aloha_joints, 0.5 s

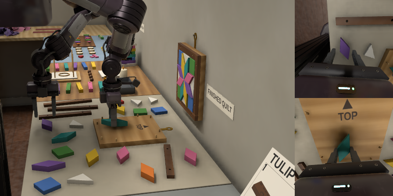R joints 66 6 -116 85 -60 -21 -11, 332 17 42, 0 0 -100, 1 -100 0, 37. L joints 52 27 -131 122 -50 -59 83, 89 113 55, 0 -1 -100, 100 -4 0, 54. Torso joints 892. Base. Camera 151 -1359 600, 21 92 -32, 98 -22 1
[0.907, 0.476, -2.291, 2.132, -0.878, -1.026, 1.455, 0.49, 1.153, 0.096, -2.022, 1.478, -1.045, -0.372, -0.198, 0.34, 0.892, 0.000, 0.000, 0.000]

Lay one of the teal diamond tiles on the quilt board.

[0.907, 0.476, -2.291, 2.132, -0.877, -1.026, 1.455, 0.49, 1.139, 0.095, -2.031, 1.457, -1.022, -0.372, -0.218, 0.47, 0.892, 0.000, 0.000, 0.000]
